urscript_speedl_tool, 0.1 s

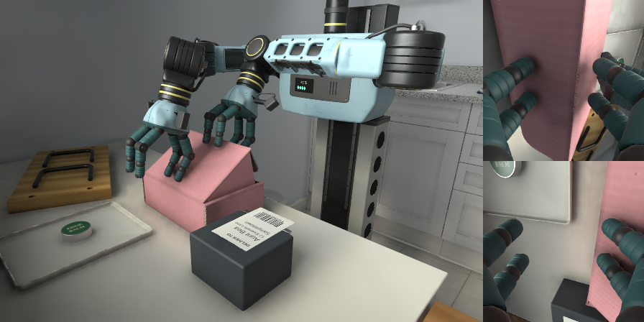R -165 230 597, -26 93 -25, 67 36 65, 68, tips 19 -43 131, 19 41 131, -19 41 131, -19 -43 131. L -40 204 685, -40 82 -40, -57 -57 -59, 50, tips 19 33 131, 19 -33 131, -19 -35 131, -19 33 131. Base. Camera 348, 0 33 94, 100 0 0

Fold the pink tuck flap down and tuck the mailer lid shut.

speedl(in_tool([0.004, 0.003, -0.003, 0.00, 0.00, 0.00]), a=5) # right
rq_move(75) # right
set_thumb([0.000, 0.000, 0.000]) # right
set_index([0.000, 0.010, -0.006]) # right
set_middle([0.000, 0.000, 0.000]) # right
set_ring([0.000, 0.000, 0.000]) # right
speedl(in_tool([-0.004, 0.012, 0.022, 0.14, 0.00, 0.00]), a=5) # left
rq_move(222) # left
set_thumb([0.000, 0.044, 0.008]) # left
set_index([0.000, -0.077, 0.014]) # left
set_middle([0.000, -0.079, 0.015]) # left
set_ring([0.000, 0.071, 0.013]) # left
set_base([0.000, 0.000, 0.00])
